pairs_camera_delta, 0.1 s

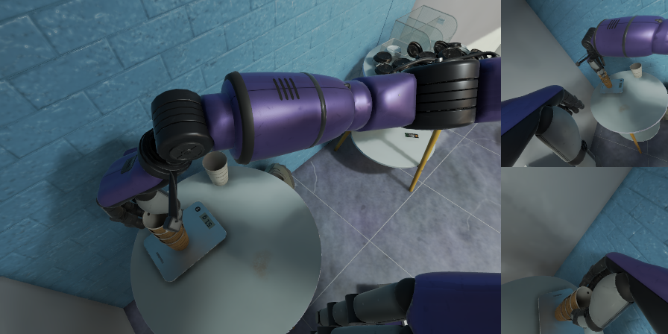R -234 129 627, 7 57 82, -99 -2 10, 60, tips 26 36 218, 37 121 220, 7 122 220, -22 116 213, -48 120 191. L 198 205 312, 7 58 81, 99 2 -10, 168, tips 26 19 216, 37 -182 218, 7 -183 219, -22 -184 213, -49 -181 180. Camera 780, -7 -58 -81

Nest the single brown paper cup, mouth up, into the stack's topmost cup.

R: position x=+0 y=+0 z=+0 rotation rx=-0.1 ry=+0.0 rz=+0.0 grip=-2 thumb thumb_x=+0 thumb_y=+2 thumb_z=+0 index index_x=+0 index_y=+0 index_z=+0 middle middle_x=+0 middle_y=-1 middle_z=+0 ring ring_x=+0 ring_y=+0 ring_z=+0 little little_x=+0 little_y=+0 little_z=+0 | L: position x=+0 y=+0 z=+0
